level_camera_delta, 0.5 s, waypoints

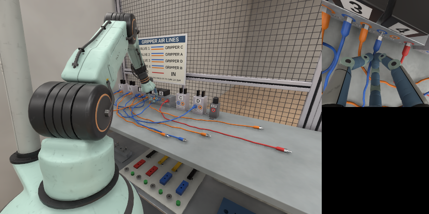R -51 310 985, 32 91 24, 68 -4 -73, 1, tips 0 -14 147, 7 1 150, -3 2 148. Base. Camera 366, -1 34 94, 100 2 0

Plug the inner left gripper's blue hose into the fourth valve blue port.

R508500511500500500542t500528482i461480463m535480466 B500500500
